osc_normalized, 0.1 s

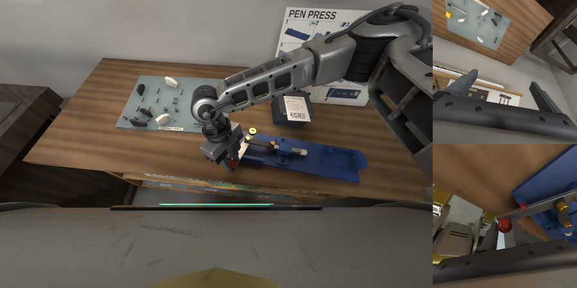R 258 -48 912, -28 -33 -90, 77 -64 -1, 28. L 381 342 1440, 44 16 -88, -19 98 8, 110. Base. Head 0 62. Camera 105 0 1324, 47 0 -88, 0 -100 0

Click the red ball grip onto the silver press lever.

[0.002, 0.002, -0.009, 0.000, 0.000, 0.000, 1.00, 0.000, 0.000, 0.000, 0.000, 0.000, 0.000, -1.00, 0.000, 0.000, 0.000, 0.000, 0.000]
